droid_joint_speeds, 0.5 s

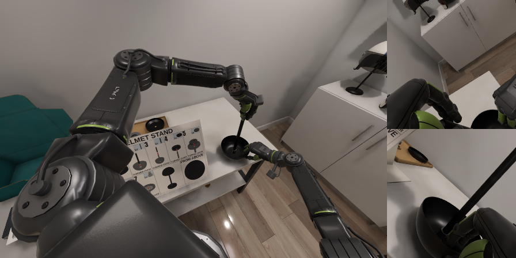R joints 48 4 -49 45 93 -47 -72, 571 69 51, 10 35 -93, 25 90 37, 0, tips 15 38 124, 24 51 124, 6 53 126, -10 43 56, -22 41 51. L joints 101 40 -106 91 79 -49 34, 585 142 270, 0 0 -100, -91 42 0, 5, tips 18 -37 124, 23 -54 124, 6 -59 125, -10 -43 56, -22 -42 51. Torso joints 465. Base. Head 37 46. Camera 88 50 675, 55 41 -73, 60 -80 0

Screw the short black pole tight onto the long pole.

[0.00, 0.00, 0.00, 0.00, 0.00, 0.00, 0.00, 0.99, 0.000, 0.000, 0.000, 0.000, 0.000, 0.000, 0.000, 0.000, 0.000, 0.000, 0.000, 0.000, 0.000, 0.000, 0.000, -0.49, -0.12, 0.76, -0.68, 0.94, -0.56, -2.37, 1.00, -0.001, -0.002, -0.002, 0.000, 0.002, 0.000, -0.001, 0.003, -0.001, 0.000, 0.000, 0.000, 0.000, 0.000, 0.000, 0.000, 0.000, 0.000, 0.000, 0.00, 0.00]
